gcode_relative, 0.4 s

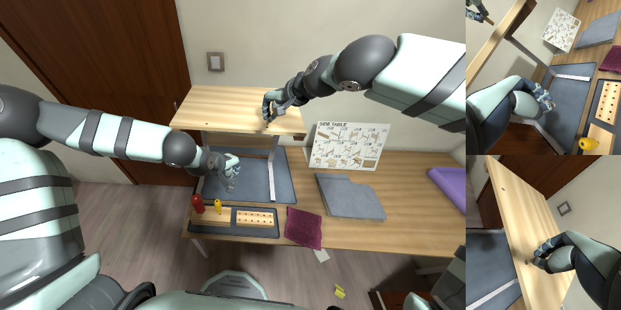R 549 -64 543, 14 4 -99, 84 52 14, 1, tips 13 32 104, 20 46 105, 5 46 105, -8 34 54. L 439 39 375, 3 -7 -100, -88 47 -6, 0, tips 13 -34 103, 19 -46 105, 5 -46 104, -9 -36 47. Base. Head 6 48. Camera 133 8 822, 67 6 -74, 10 -100 0

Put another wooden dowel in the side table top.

T1 G91 G1 X0.0 Y0.0 Z0.0 A0.0 B0.0 C0.0 S0.1
T2 G91 G1 X8.1 Y29.2 Z97.2 A-1.5 B-0.2 C0.8 S0.0
